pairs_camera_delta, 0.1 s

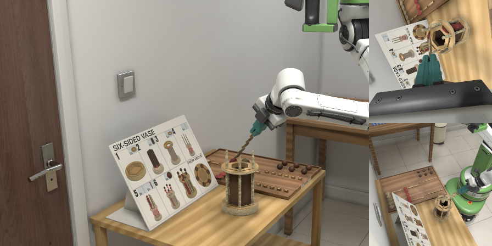R 225 24 1577, -33 59 74, 56 75 -35, 3. Base. Camera 774, -3 -96 -28

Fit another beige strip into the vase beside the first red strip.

position x=-4 y=-13 z=+8 rotation rx=-4.0 ry=-4.6 rz=-6.8 grip=+1 | base forward=+0 left=+0 turn_left=+0.0
